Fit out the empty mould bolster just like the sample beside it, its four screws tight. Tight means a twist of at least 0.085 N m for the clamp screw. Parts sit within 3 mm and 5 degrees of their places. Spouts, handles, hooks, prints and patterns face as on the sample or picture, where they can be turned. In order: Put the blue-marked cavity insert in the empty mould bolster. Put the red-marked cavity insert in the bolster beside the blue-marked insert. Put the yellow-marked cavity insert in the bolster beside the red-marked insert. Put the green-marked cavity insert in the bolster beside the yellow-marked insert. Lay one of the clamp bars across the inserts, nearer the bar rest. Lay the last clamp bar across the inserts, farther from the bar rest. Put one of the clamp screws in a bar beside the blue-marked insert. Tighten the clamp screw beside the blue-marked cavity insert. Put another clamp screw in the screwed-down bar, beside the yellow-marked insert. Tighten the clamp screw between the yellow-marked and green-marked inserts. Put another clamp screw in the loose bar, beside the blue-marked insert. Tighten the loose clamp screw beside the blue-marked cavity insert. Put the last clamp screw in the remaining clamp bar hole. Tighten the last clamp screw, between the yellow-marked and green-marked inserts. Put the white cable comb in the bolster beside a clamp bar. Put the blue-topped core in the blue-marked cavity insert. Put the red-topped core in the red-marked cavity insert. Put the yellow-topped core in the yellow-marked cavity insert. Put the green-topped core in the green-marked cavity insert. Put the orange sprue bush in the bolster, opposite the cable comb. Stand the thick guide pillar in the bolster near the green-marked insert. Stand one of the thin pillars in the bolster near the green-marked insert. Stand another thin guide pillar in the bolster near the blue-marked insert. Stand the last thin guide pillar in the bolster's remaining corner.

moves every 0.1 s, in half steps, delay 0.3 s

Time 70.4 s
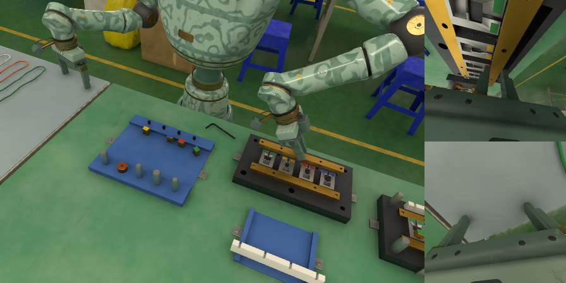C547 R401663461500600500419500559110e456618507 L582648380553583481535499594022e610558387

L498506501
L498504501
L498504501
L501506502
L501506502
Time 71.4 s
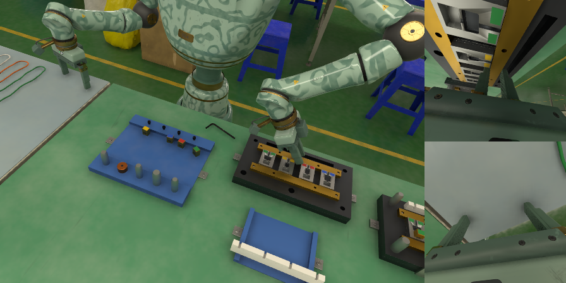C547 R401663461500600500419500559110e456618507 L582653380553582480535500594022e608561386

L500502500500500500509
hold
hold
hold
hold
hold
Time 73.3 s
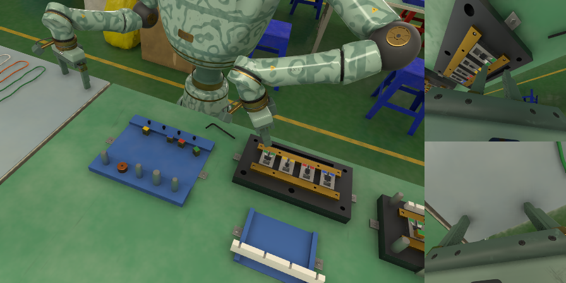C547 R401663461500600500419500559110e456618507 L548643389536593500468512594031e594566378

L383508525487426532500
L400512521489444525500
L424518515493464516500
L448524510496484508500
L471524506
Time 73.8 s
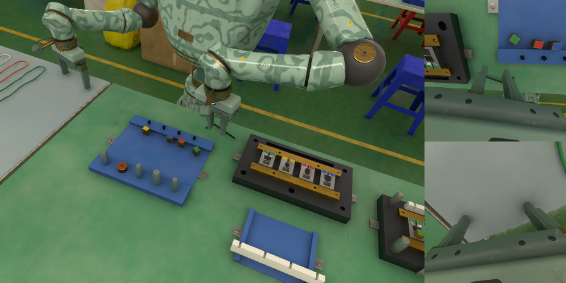C547 R401663461500600500419500559110e456618507 L516645396505600502411503546031e580575376

L488518505
L497510503
hold
hold
hold
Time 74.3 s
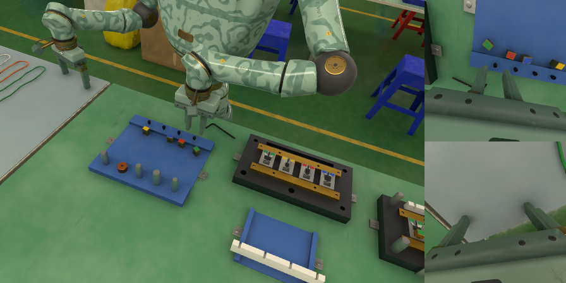C547 R401663461500600500419500559110e456618507 L505650399500600500407500536031e574580378

L500510500500500500490
L501522502
L501528502
L500526500
L500518500
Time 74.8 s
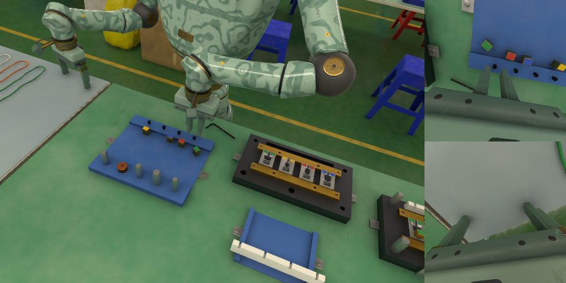C547 R401663461500600500419500559110e456618507 L505653399500600500407500536021e574582378

L501512502
L500506500
hold
hold
hold
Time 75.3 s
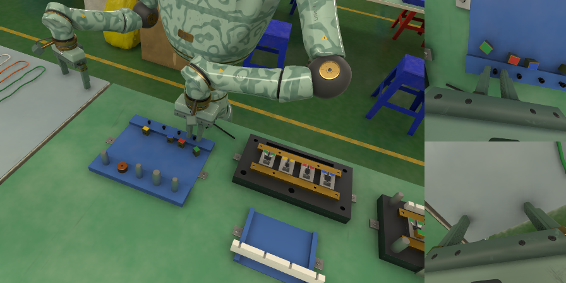C547 R401663461500600500419500559110e456618507 L506658399500600500407500536021e574584380

L501498502500498500480
hold
L500500500
L500500500
hold
hold
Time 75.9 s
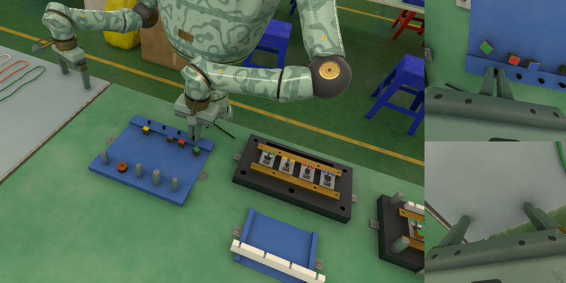C547 R401663461500600500419500559110e456618507 L506657399500600500406500535008e574584380

L500484500
L502464499
L507442496
L519430492500496500500
L543440480500484500500
L562460468500472500500
L567478467502466499500
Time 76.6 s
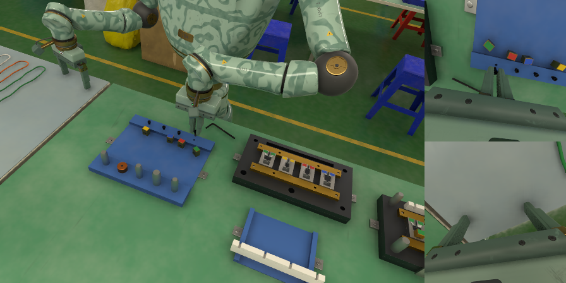C547 R400663461500600500419500559110e456618507 L507646398499600500406499534008e576578377

L561490473502464499500
L555496472500464500500
L556496471500464500500
L556498471500464500500
L558500472500464500500
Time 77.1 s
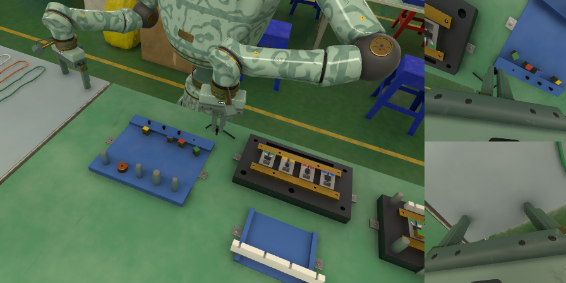C547 R400663461500600500419500559110e456618507 L523640389499600500400499504008e594567379

L558500472499464498500
L555498472500464497500
L555498472500464500500
L555498472500464500500
L556500474500464500500
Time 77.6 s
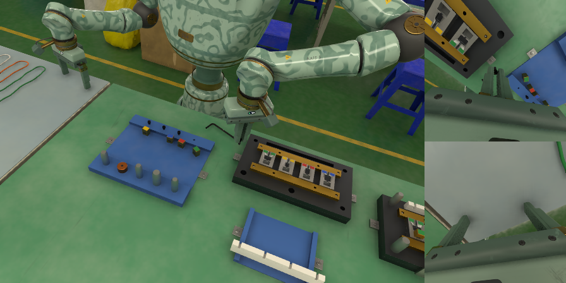C547 R401663461500600500419500559110e456618507 L539640381500600500404500471008e606558384

L558500472500464500500
L556498471500464500500
L555498472500464500500
L556500474500464500500
L558500472499464498500
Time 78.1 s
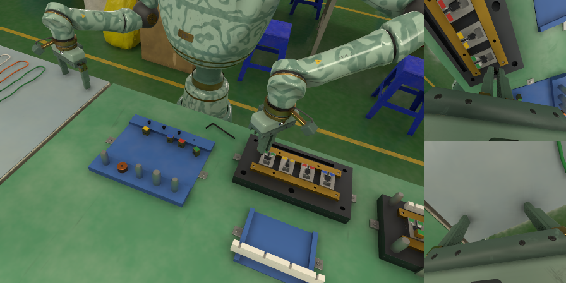C547 R401663461500600500419500559110e456618507 L554640374499600500420500440008e615548389

L556500474499464498500
L556500474502464499500
L556502471500464500500
L558504469500466500500
L564508470500472500500
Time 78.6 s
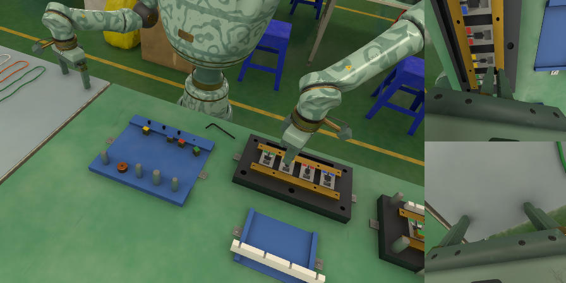C547 R401663461500600500419500559110e456618507 L569640366500600501445500416008e619541394

L564512470500478500500
L548518476500488500500
L531522484
L515520493
L504512499
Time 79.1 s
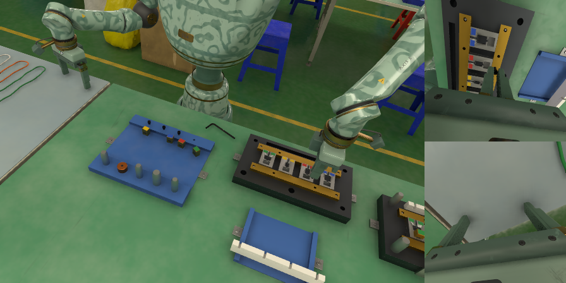C547 R401663461500600500419500559110e456618507 L585643358499600501466501406008e621538396

hold
L500500500500498500500
hold
hold
L498500501
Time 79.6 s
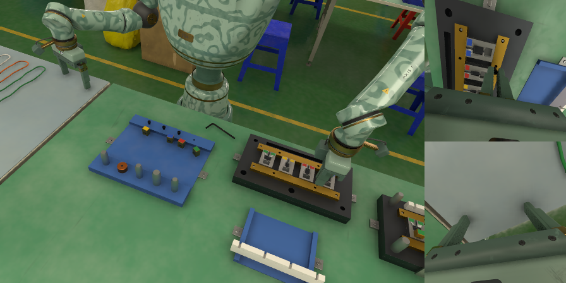C547 R401663461500600500419500559110e456618507 L587646357499600501467501406008e620539395

L498504501494500502500
L497508500491500505500
L500508500493500504500
L500508500
L500508500
L500510500
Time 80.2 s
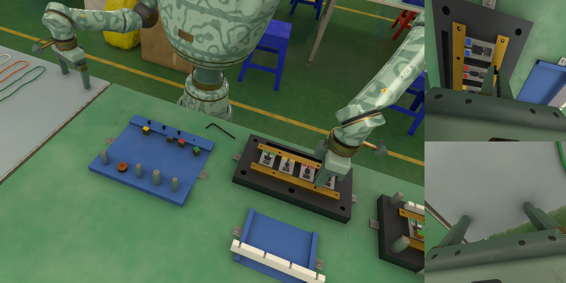C547 R401663461500600500419500559110e456618507 L586648357497600497467496406008e621539395

L500510500
L500510500
L500510500
L500508503
L500504503
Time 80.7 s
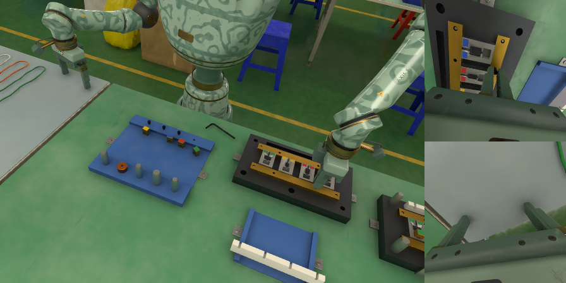C547 R401663461500600500419500559110e456618507 L586650357497600496467495406008e620541395

hold
hold
L500502503503550497500
L500502503508598494500
L500502503505618493500
